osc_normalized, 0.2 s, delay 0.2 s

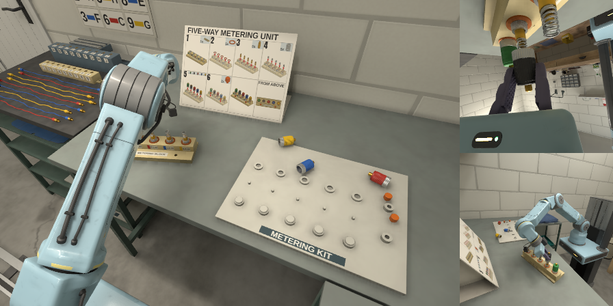R 563 248 110, -60 34 -72, -50 -86 1, 28. Base. Camera 118 -313 599, 63 33 -70, 42 -91 -5

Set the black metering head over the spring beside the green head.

[-0.002, 0.000, -0.056, 0.000, 0.000, 0.000, 0.45, 0.000, 0.000, 0.000]
